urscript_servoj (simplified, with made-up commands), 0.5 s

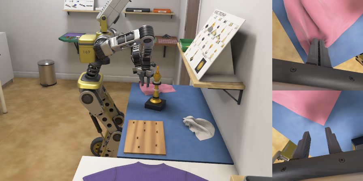R joints 116 18 -135 121 -83 47 34, 334 -90 74, 0 0 -100, 83 -56 0, 33. L joints 73 41 -103 131 -132 69 54, 325 70 40, 24 -24 -94, -70 -72 1, 1. Torso joints 388. Base. Camera 204 -1715 751, 4 91 -41, 100 -3 2
right: servoj([2.0314, 0.3205, -2.3629, 2.1120, -1.4564, 0.8252, 0.5886])
right: rq_move(179)
left: servoj([1.2735, 0.7185, -1.7929, 2.2950, -2.2998, 1.1969, 0.9424])
left: rq_move(252)
set_torso([0.388])
set_base([0.000, 0.000, 0.0000])

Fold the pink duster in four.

right: servoj([1.9669, 0.3241, -2.3428, 2.0713, -1.4976, 0.8469, 0.5666])
left: servoj([1.2725, 0.7180, -1.7936, 2.2940, -2.3014, 1.1961, 0.9426])
left: rq_move(255)
set_base([0.000, 0.000, 0.0005])
